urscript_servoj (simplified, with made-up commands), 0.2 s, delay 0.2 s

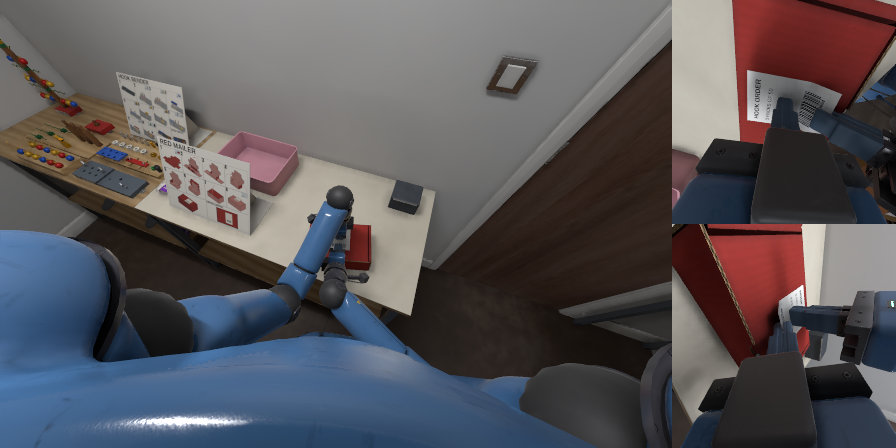R joints -55 -7 106 -47 -63 -32, 448 59 96, 85 7 -52, 52 4 85, 1. L joints -20 16 97 -1 -112 -65, 500 63 93, 3 0 -100, -100 -8 -3, 0. Torso joints 636. Base. Camera 98 11 809, 53 9 -84, 16 -99 0
right: servoj([-0.9673, -0.1157, 1.8555, -0.8285, -1.1083, -0.5522])
right: rq_move(253)
left: servoj([-0.3532, 0.2818, 1.7012, -0.0125, -1.9596, -1.1402])
left: rq_move(255)
set_torso([0.636])
set_base([0.000, 0.000, 0.0000])

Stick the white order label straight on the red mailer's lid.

right: servoj([-0.9276, -0.1938, 1.9537, -0.8032, -1.0913, -0.5963])
right: rq_move(222)
left: servoj([-0.3523, 0.2791, 1.6873, -0.0097, -1.9461, -1.1401])
